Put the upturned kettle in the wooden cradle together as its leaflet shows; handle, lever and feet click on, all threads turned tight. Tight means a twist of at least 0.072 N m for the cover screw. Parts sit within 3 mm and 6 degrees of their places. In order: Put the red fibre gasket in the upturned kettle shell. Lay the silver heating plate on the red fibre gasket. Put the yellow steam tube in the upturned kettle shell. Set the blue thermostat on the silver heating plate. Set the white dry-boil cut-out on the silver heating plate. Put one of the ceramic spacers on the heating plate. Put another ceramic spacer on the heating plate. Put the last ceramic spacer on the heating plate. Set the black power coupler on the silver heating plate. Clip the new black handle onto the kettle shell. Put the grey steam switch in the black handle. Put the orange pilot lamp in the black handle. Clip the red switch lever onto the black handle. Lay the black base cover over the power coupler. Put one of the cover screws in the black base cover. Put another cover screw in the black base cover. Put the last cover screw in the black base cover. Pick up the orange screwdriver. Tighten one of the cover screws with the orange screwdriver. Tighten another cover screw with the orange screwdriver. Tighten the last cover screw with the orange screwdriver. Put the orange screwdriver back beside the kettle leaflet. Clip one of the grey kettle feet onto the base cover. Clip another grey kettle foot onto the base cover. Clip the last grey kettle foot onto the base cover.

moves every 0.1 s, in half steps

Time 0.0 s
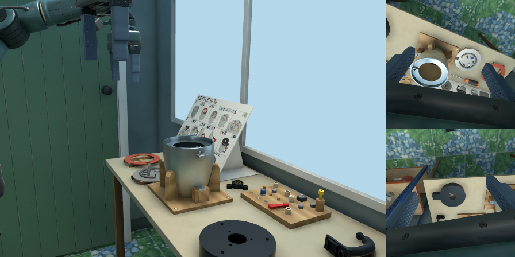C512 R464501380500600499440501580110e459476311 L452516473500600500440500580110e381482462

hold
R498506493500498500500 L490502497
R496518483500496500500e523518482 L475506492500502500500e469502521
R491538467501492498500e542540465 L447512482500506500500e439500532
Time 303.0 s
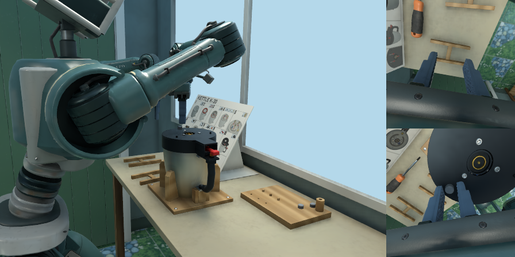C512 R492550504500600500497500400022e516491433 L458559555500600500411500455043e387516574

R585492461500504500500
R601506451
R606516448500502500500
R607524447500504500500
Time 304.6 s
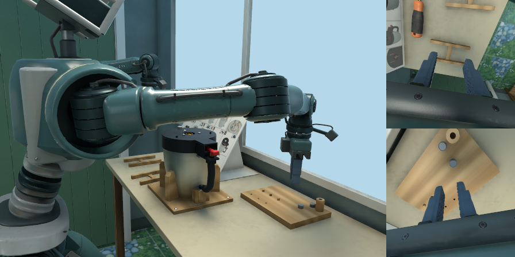C512 R574587462499600500488500401022e533519400 L458559555500600500411500455043e387516574

R527540486
R512520495500502497500
R503508500
hold
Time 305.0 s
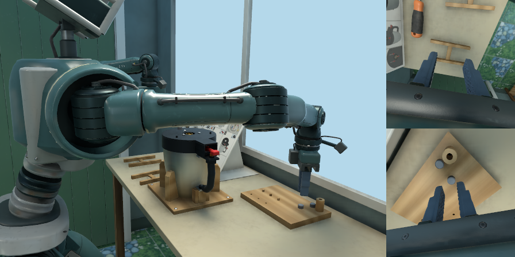C512 R577593460500600500487500401022e533522401 L458559555500600500411500455043e387516574

hold
R500512500
R498526499
R497538500
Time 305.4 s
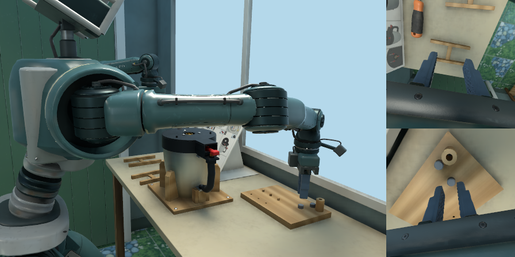C512 R577595460500600500487500401022e533523401 L458559555500600500411500455043e387516574

R497540500e500512506
R500536500
R500524500
R500512500
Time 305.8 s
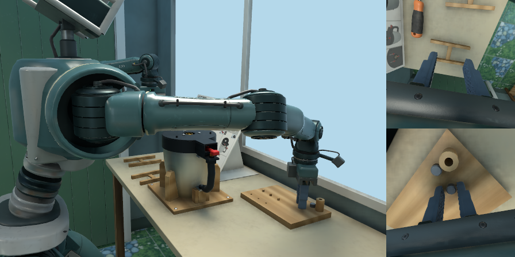C512 R577603460500600500487500401022e533526402 L458559555500600500411500455043e387516574

hold
hold
hold
R500500500498500499478
hold
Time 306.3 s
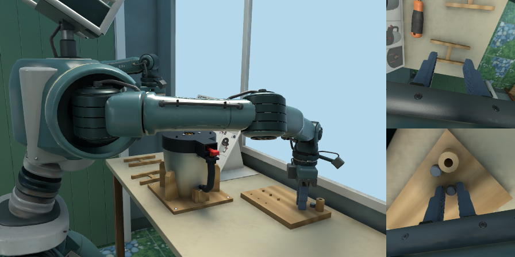C512 R577603460501600499487500401016e533526403 L458559555500600500411500455043e387516574

R500500500500500500500
hold
hold
hold
R500492500
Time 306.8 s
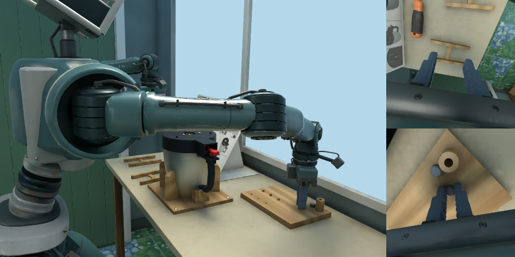C512 R577603460501600500487500401015e533526403 L458559555500600500411500455043e387516574

R500478500
R491460505
R474442512500498500500
R454430521500496500500
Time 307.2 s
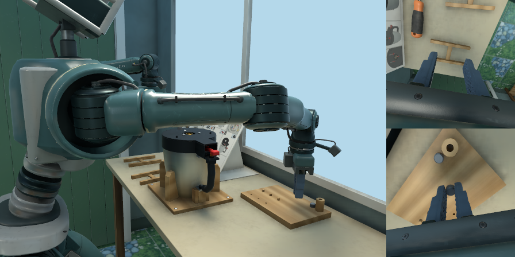C512 R573593462501600500488500401015e533522401 L458559555500600500411500455043e387516574

R433426530499496502500
R421426538499496502500
R417426540499496502500
R414428540499496502500
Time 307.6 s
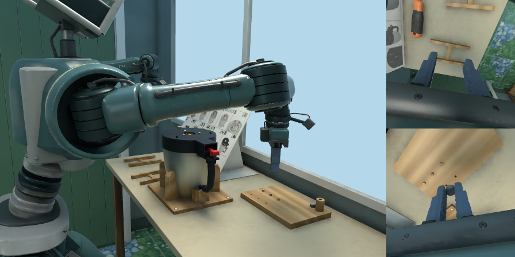C512 R556577470501600499491499400015e532512399 L458559555500600500411500455043e387516574

R413432542502496501500
R411434543502496501500
R410436542499496502500
R410438542499496502500e483456536
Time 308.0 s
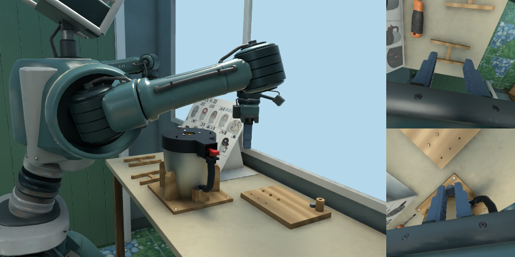C512 R537563479501600500493500400015e530504404 L458559555500600500411500455043e387516574

R409440543500496500500
R409446543500496500500
R413456542499496502500
R429472535499496502500
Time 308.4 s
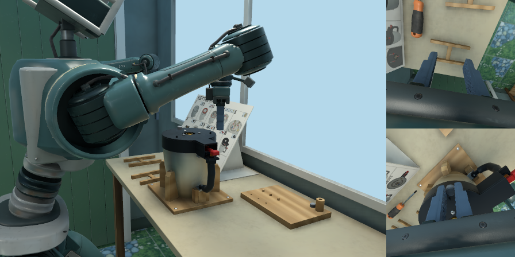C512 R518552489501600499496499400015e526495413 L458559555500600500411500455043e387516574

R452492523502496501500
R475504511
R492504504500498500500
hold
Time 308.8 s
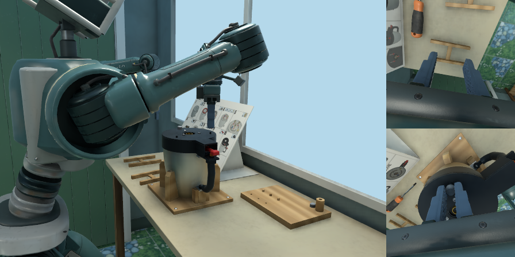C512 R513552491501600499498499400015e524494416 L458559555500600500411500455043e387516574

hold
hold
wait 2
R501504498500504503500
R504508495502506504500
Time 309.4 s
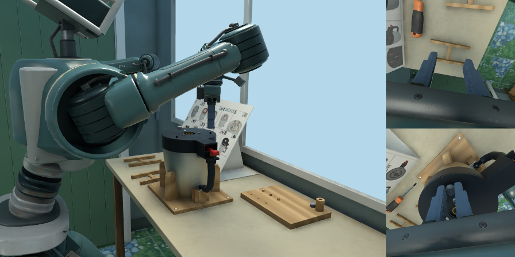C512 R514552491499600500497500400015e524494416 L458559555500600500411500455043e387516574

R503510497
R501510498
R500512500
R500512500
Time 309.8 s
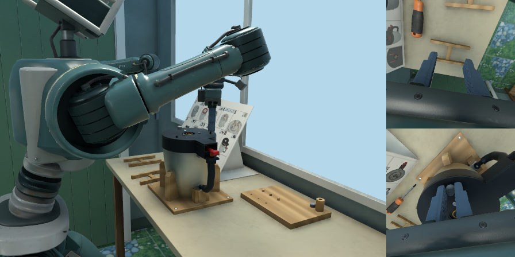C512 R514555490499600500496500400015e525496415 L458559555500600500411500455043e387516574

R500512500
R500510500
R500516500
R500520500
R500524500
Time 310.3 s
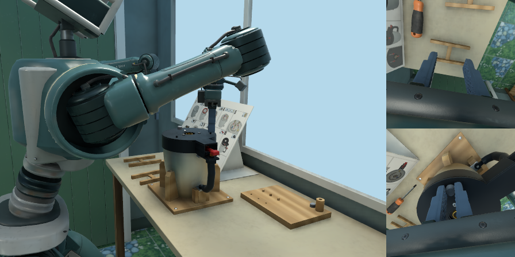C512 R514555490499600501496501400015e525496415 L458559555500600500411500455043e387516574

R500530500
R498534499
R497534500
R498530499
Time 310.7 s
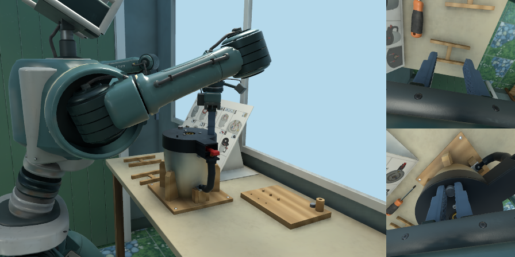C512 R514557490499600501496501400014e526497415 L457559555500600500411500455043e387516574

R502502501500500500500
hold
hold
R501502498 L500500500
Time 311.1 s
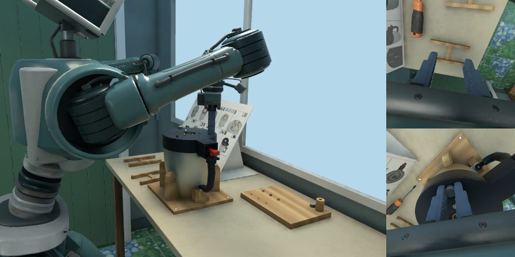C512 R514557490499600501496501400014e526497415 L458559555500600500411500455043e387516574

hold
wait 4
R501504498
R500508500
R500514500
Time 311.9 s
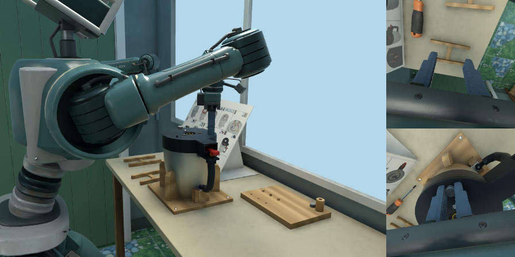C512 R514557490499600501496501400014e526497415 L458559555500600500411500455043e387516574

R501518498
R501522498
R501526498
R501532498
R501536498
R501542498
R501546498
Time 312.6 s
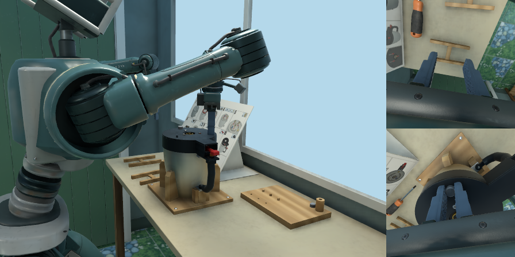C512 R514557490500600501496501400014e526497415 L457559555500600501411500455043e387516574

R503502500
hold
hold
hold
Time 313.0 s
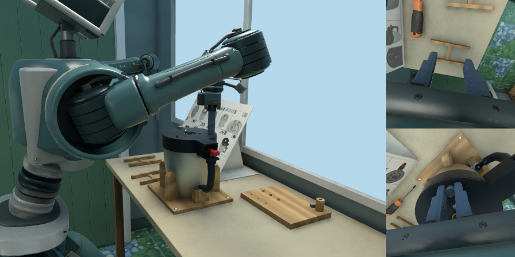C512 R514557490499600501496501400014e526497415 L458559555500600500411500455043e387516574

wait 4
R501504498
hold
R500508500
R500512500
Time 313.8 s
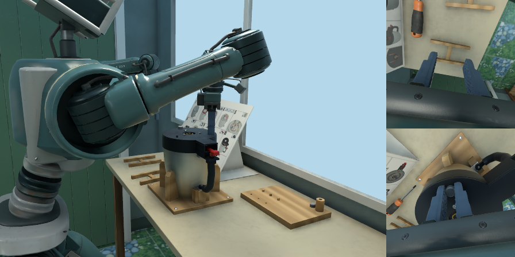C512 R514557490499600501496501400014e526497415 L458559555500600500411500455043e387516574

R501516498
R501520498
R501526498
R501530498
R501534498
R501538498
R501542498
R501548498
R501552498
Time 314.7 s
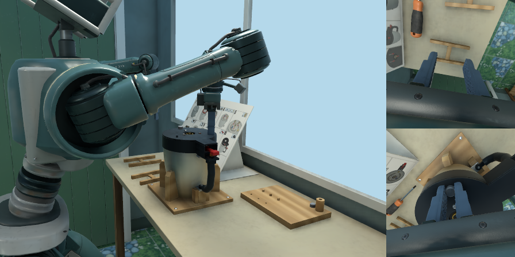C512 R514557490500600501496501400014e526497415 L457559555500600501411500455043e387516574

R503502500
hold
hold
hold
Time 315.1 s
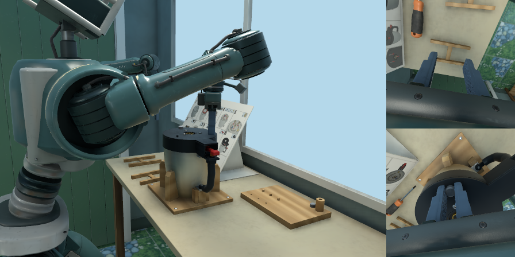C512 R514557490499600501496501400014e526497415 L458559555500600500411500455043e387516574

hold
hold
hold
R498508499
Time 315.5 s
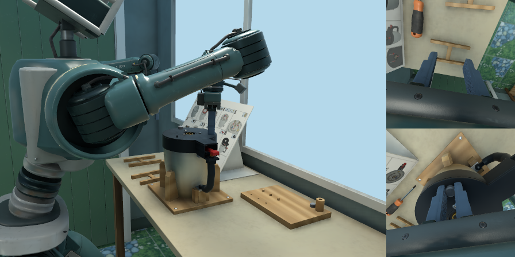C512 R514557490499600501496501400014e526497415 L458559555500600500411500455043e387516574

R498514499
R501518498
R501524498
R501530498
R501534498
R501538498
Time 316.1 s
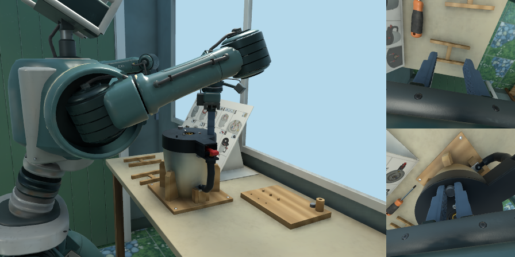C512 R513557490500600501496501400014e526497415 L457559555500600501411500455043e387516574

R501542498
hold
R501540498
R501532498499500502500
R501522498
R501510498
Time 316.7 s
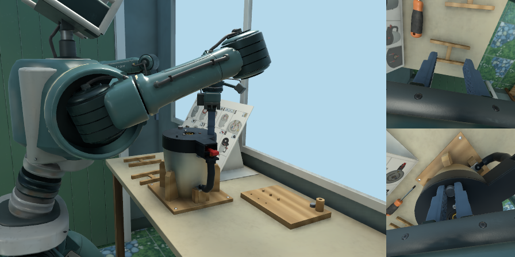C512 R514557490499600501496501400014e526497416 L458559555500600500411500455043e387516574

R501502498
R500500500
hold
hold
R501502498
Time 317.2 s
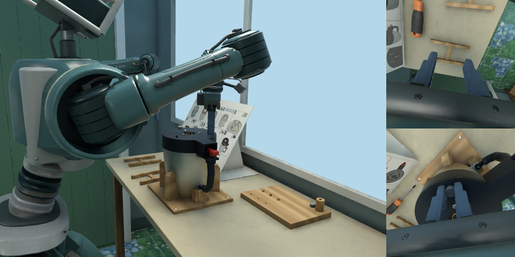C512 R513557490499600501496501400014e526497415 L458559555500600500411500455043e387516574

R501502498500500500510
R501502498500500500508
L500502500
hold
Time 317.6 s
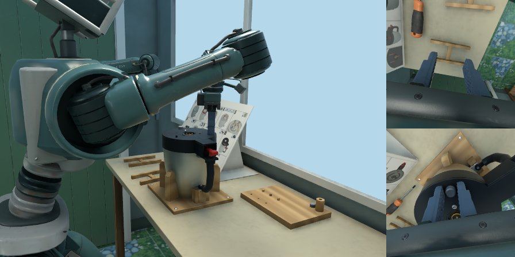C512 R514557490499600501496501400022e526497415 L458559555500600500411500455043e387516574

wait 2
R500500500
R500494500
R500488500
R502482501
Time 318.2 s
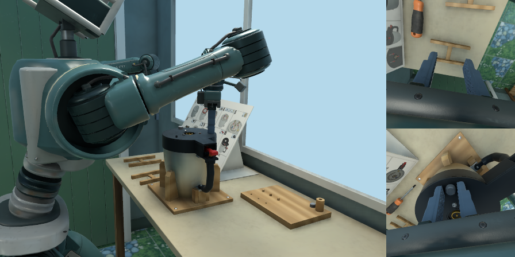C512 R514555490499600501496501400022e526497415 L458559555500600500411500455043e387516574

R500482500
hold
R500496500
hold
hold
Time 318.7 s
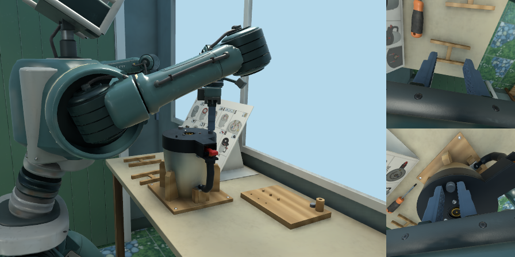C512 R514553490499600501496501400022e525496415 L458559555500600500411500455043e387516574

R499502502500500500478
hold
hold
R500500500
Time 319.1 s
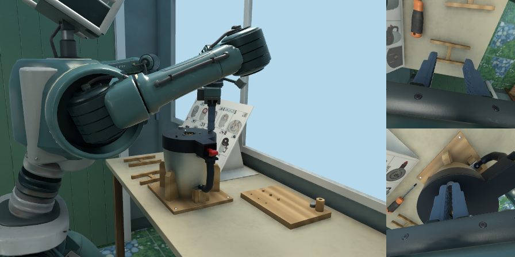C512 R514553490499600501496501400003e525496415 L458559555500600500411500455043e387516574

hold
hold
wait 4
R500502500
R500506500
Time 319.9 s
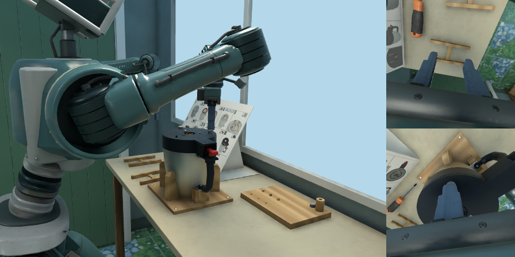C512 R514553490499600501496501400000e525496415 L458559555500600500411500455043e387516574

R500510500
R500510500
R500512500
R500516500
R501520498
